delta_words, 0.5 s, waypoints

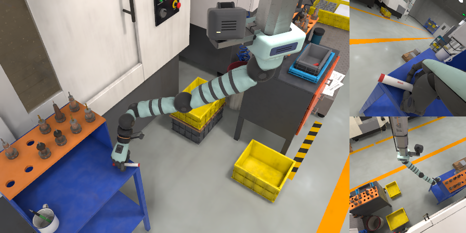R -260 1242 803, 0 100 0, -32 0 -95, 10, tips 16 28 108, 22 62 109, 5 43 74, -11 40 66, -27 38 59. Base. Camera 1241, -1 74 67, 100 1 0

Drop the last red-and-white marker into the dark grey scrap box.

R right 0 tipaway 0 close 7t500505498i500494498m500500500r500500498l500500500 B500500500
